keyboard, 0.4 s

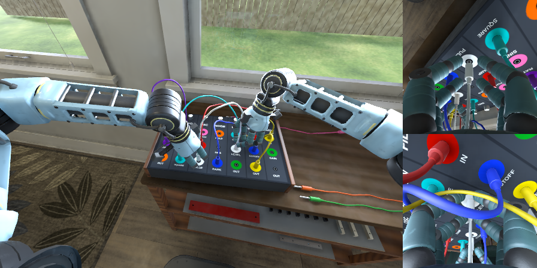R 139 438 358, -25 96 -9, 34 1 -94, 9, tips 19 -13 129, 19 12 129, -19 11 129, -19 -10 129. L -22 427 292, 23 96 17, -58 -1 81, 19, tips 18 18 131, 19 -17 131, -19 -18 131, -19 17 131. Base. Camera 536, 0 75 67, 100 0 0

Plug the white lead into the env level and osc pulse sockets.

R> r2 x5 thumb 0 -4 3 index 0 9 5 middle 0 8 5 ring 0 -8 5 L> a1 r2 s1 x1 thumb 0 -1 -1
